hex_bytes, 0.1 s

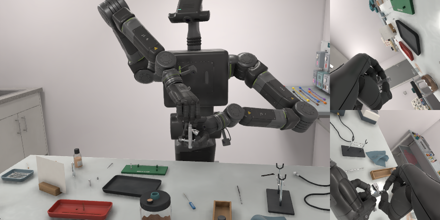R 67 285 931, 1 100 -5, 53 -5 -85, 0, tips 17 36 106, 19 54 108, 7 44 67, -10 41 60, -21 40 55. L 63 351 926, -37 22 -90, 92 0 -38, 0, tips 18 -35 106, 19 -55 108, 7 -45 62, -11 -43 55, -23 -42 51. Base. Camera 502, -1 24 97, 100 4 0

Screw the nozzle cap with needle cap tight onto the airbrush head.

7FA7FE8007F57E6976FE88008008008008008008008008008008008008008008008007FB803800800800FFF800800800800800800800800800800800800800800800800800800
